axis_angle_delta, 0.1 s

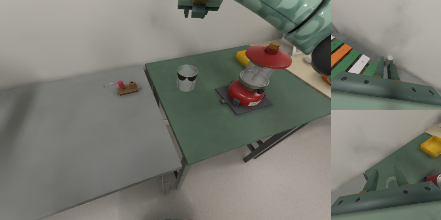R 724 -123 311, 78 -11 -62, -15 -99 -1, 43. L 615 723 287, 63 46 -63, 59 -81 1, 11. Base. Camera 200 -3 457, 63 -3 -78, -4 -100 0

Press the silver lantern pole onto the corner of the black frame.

right position: 0.0 0.0 0.0
left position: 0.0 0.0 -0.5; rotation: 0.82 0.56 0.14 0.1; gripper: 0.0
base: 0.0 0.0 0.0
